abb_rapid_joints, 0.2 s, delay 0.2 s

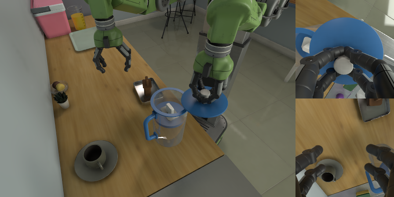R joints -8 23 58 33 117 152 -10, 609 -126 279, 0 1 -100, -69 72 0, 70, tips 19 -43 146, 18 43 146, -18 43 146, -18 -43 146. L joints 1 -2 90 26 62 -150 -26, 540 210 279, 0 0 -100, -7 100 0, 0, tips 19 3 146, 18 -6 146, -18 -5 147, -18 5 146. Torso joints 846. Base. Camera 922 344 657, -50 -49 -71, -67 74 -5
T_ROB_R: MoveAbsJ [-7.5,22.9,58.5,33.2,116.9,152.0,-9.6], vmax, fine, tool0;
T_ROB_R: g_MoveTo 69.6;
T_ROB_R: Set_thumb [18.5,-42.9,146.2];
T_ROB_R: Set_index [18.4,42.8,146.2];
T_ROB_R: Set_middle [-18.4,42.8,146.4];
T_ROB_R: Set_ring [-18.4,-42.7,146.4];
T_ROB_L: MoveAbsJ [1.5,-2.5,90.1,26.1,61.7,-149.8,-25.6], vmax, fine, tool0;
T_ROB_L: g_MoveTo 0.0;
T_ROB_L: Set_thumb [18.6,3.2,146.1];
T_ROB_L: Set_index [18.4,-6.4,146.2];
T_ROB_L: Set_middle [-18.4,-4.8,146.7];
T_ROB_L: Set_ring [-18.4,4.8,146.5];
Set_torso [845.9];
Set_base [0.0,0.0,0.0];

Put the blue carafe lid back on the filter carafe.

T_ROB_R: MoveAbsJ [-7.6,23.0,58.3,33.2,116.9,151.9,-9.6], vmax, fine, tool0;
T_ROB_R: g_MoveTo 70.1;
T_ROB_R: Set_thumb [18.5,-43.0,146.2];
T_ROB_R: Set_index [18.4,43.2,146.2];
T_ROB_R: Set_middle [-18.4,43.2,146.4];
T_ROB_R: Set_ring [-18.4,-43.1,146.4];
T_ROB_L: MoveAbsJ [-0.2,-0.9,89.0,25.0,61.8,-148.8,-24.9], vmax, fine, tool0;
T_ROB_L: Set_thumb [18.4,-17.8,133.1];
T_ROB_L: Set_index [18.4,24.7,126.2];
T_ROB_L: Set_middle [-18.4,27.2,125.7];
T_ROB_L: Set_ring [-18.4,-26.2,126.5];
Set_base [0.0,-0.2,0.0];
